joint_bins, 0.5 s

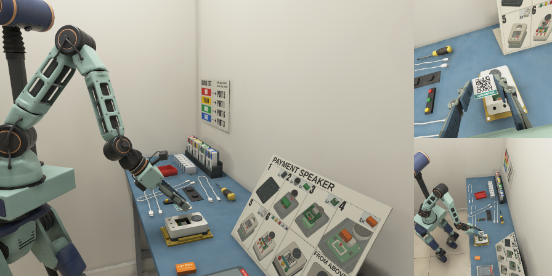R joints -32 31 -26 132 -55 -38 -144, 529 173 922, 53 44 -72, 63 -78 0, 55. Torso joints 368. Base. Camera 898 -672 1348, -30 93 -22, 95 31 0

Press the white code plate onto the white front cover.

145 144 124 122 120 110 122 83 128 128 128 128
